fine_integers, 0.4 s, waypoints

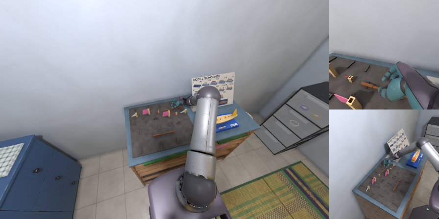R 708 -139 57, 7 57 -82, 100 -6 5, 8, tips 15 31 124, 16 63 125, 6 44 74, -10 40 66, -22 39 59. Base. Head -16 47. Camera 37 130 812, 64 -19 -74, -27 -96 0
70828,-13931,5693,-19307,-18567,-6642,805,1522,3058,12411,1556,6337,12527,632,4388,7403,-984,4008,6584,-2158,3931,5913,0,0,0,-2782,8265

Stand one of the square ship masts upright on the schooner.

70659,-13843,2552,-19319,-18555,-6639,808,1507,3063,12413,1543,6375,12529,627,4378,7402,-988,4003,6546,-2128,3927,5850,1,-4,0,-2778,8266
